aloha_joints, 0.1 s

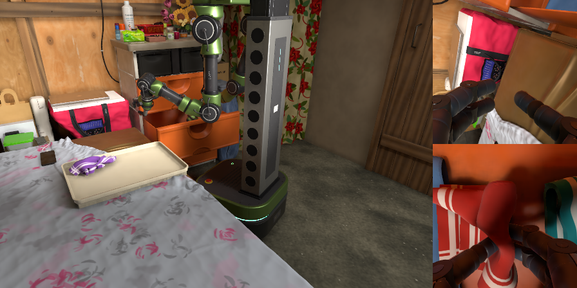R joints 7 12 54 53 -54 73, 562 -204 361, 22 0 -98, -37 -92 -9, 4, tips 0 -13 144, 12 9 147, -12 8 147. L joints 26 -8 127 18 -108 -29, 501 304 692, 82 -23 -52, -53 -1 -85, 20, tips 0 19 145, 12 -18 146, -12 -18 146. Torso joints 368. Base. Camera -752 1357 1192, 52 -75 -41, -82 -57 0
[0.462, -0.135, 2.215, 0.315, -1.877, -0.509, 0.16, 0.000, 0.019, 0.145, 0.012, -0.018, 0.146, -0.012, -0.018, 0.146, 0.121, 0.202, 0.939, 0.924, -0.936, 1.270, 0.03, 0.000, -0.013, 0.144, 0.012, 0.009, 0.147, -0.012, 0.008, 0.147, 0.368, 0.000, 0.000, 0.000]

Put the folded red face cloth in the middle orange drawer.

[0.462, -0.135, 2.215, 0.315, -1.877, -0.509, 0.16, 0.000, 0.019, 0.145, 0.012, -0.018, 0.147, -0.012, -0.018, 0.146, 0.124, 0.202, 0.925, 0.845, -0.906, 1.307, 0.00, 0.000, 0.014, 0.129, 0.012, -0.013, 0.135, -0.012, -0.016, 0.134, 0.368, 0.000, 0.000, -0.001]
